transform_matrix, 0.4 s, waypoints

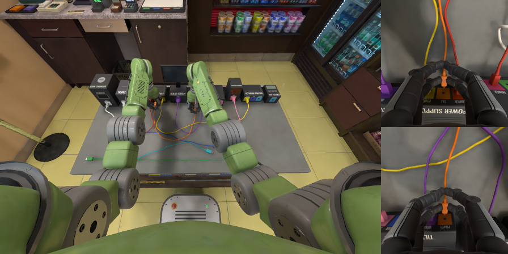R 614 -28 42, 1 0 -100, 0 100 0, 0, tips 19 -5 147, 18 5 146, -18 11 146, -18 -10 145. L 640 214 41, 1 0 -100, -1 100 0, 0, tips 18 3 147, 18 -6 147, -18 -11 146, -18 10 145. Base. Head 0 58. Camera 104 1 670, 53 0 -85, 0 -100 0
right matrix: -1.000 -0.002 0.010 0.614 -0.002 1.000 0.002 -0.028 -0.010 0.002 -1.000 0.042; gripper: 0.000; thumb: 0.019 -0.005 0.147; index: 0.018 0.005 0.146; middle: -0.018 0.011 0.146; ring: -0.018 -0.010 0.145
left matrix: -1.000 -0.007 0.012 0.640 -0.007 1.000 -0.004 0.214 -0.012 -0.005 -1.000 0.041; gripper: 0.000; thumb: 0.018 0.003 0.147; index: 0.018 -0.006 0.147; middle: -0.018 -0.011 0.146; ring: -0.018 0.010 0.145
base: 0.000 0.000 0.000
head: 0.000 1.012

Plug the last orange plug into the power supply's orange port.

right matrix: -1.000 -0.019 -0.008 0.616 -0.019 1.000 0.001 -0.030 0.008 0.002 -1.000 0.042; thumb: 0.018 0.027 0.125; index: 0.018 -0.036 0.113; middle: -0.018 -0.030 0.117; ring: -0.018 0.030 0.117
left matrix: -1.000 0.002 -0.006 0.643 0.002 1.000 -0.005 0.213 0.006 -0.005 -1.000 0.042; thumb: 0.018 -0.028 0.125; index: 0.018 0.037 0.112; middle: -0.018 0.030 0.116; ring: -0.018 -0.031 0.116
head: -0.003 1.011
